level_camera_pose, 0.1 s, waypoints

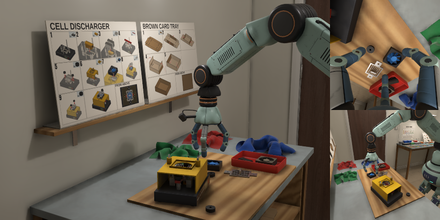R 142 402 1331, 0 100 -2, 31 2 95, 92, tips 0 -57 147, 45 26 147, -45 26 147. Base. Camera 495, 0 20 98, 100 1 0
R536601583500600498531502595092t500500500i500500500m500500500 B500500500

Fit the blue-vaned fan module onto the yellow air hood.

R539606590500600499531501595088t500504500
